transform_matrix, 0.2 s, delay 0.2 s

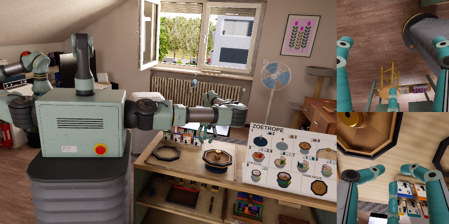R 347 -557 1002, 0 0 -100, 64 77 0, 34, tips 0 -25 146, 22 12 146, -21 13 146. L 356 280 1161, 0 0 -100, 0 -100 0, 142, tips 0 82 147, 71 -41 147, -71 -41 147. Base. Camera -808 -203 1588, 93 -11 -34, -10 -99 6
right matrix: -0.772 0.635 -0.004 0.347 0.635 0.772 0.000 -0.557 0.003 -0.002 -1.000 1.002; gripper: 0.034; thumb: 0.000 -0.025 0.146; index: 0.022 0.012 0.146; middle: -0.021 0.013 0.146
left matrix: 1.000 0.000 -0.003 0.356 0.000 -1.000 0.000 0.280 -0.003 0.000 -1.000 1.161; gripper: 0.142; thumb: 0.000 0.082 0.147; index: 0.071 -0.041 0.147; middle: -0.071 -0.041 0.147
base: 0.000 0.000 0.000

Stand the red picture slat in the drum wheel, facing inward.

right matrix: -0.993 -0.122 0.003 0.446 -0.122 0.993 0.004 -0.512 -0.004 0.004 -1.000 1.002; gripper: 0.035
left matrix: 1.000 0.000 -0.003 0.355 0.000 -1.000 -0.001 0.280 -0.003 0.001 -1.000 1.162
